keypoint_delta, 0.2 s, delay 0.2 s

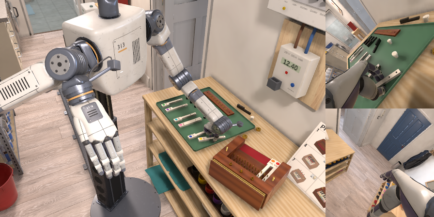R -129 479 444, 0 100 0, 60 0 -80, 96, tips 15 -12 123, 21 106 124, 4 106 125, -13 107 122, -28 104 102. L 282 1036 1073, 0 100 4, 18 4 -98, 21, tips 15 -29 125, 24 -65 126, 6 -64 125, -10 -40 66, -21 -39 59. Base. Camera 1056, 0 61 79, 100 0 0

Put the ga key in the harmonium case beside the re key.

R500500500 L500501501499500511503500489t501493500i500506500m500505500r500500500l500500500 B500500500
